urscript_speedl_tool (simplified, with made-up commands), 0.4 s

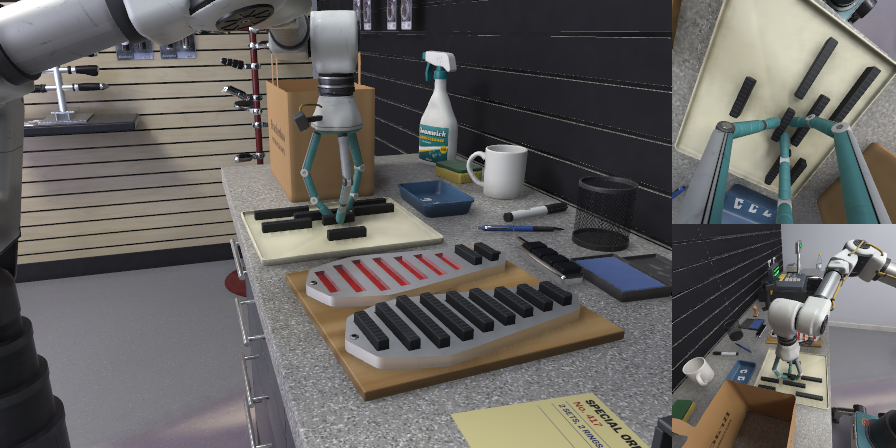R -1 302 919, 0 100 0, -29 0 96, 14, tips 0 -12 200, 12 8 199, -12 8 199. Base. Camera 323, 0 33 94, 100 1 0

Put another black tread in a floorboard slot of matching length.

speedl(in_tool([-0.002, -0.008, -0.057, 0.00, 0.00, 0.05]), a=5)
rq_move(255)
set_thumb([0.000, 0.000, 0.000])
set_index([0.000, 0.000, 0.000])
set_middle([0.000, 0.000, 0.000])
set_base([0.000, 0.000, 0.000])
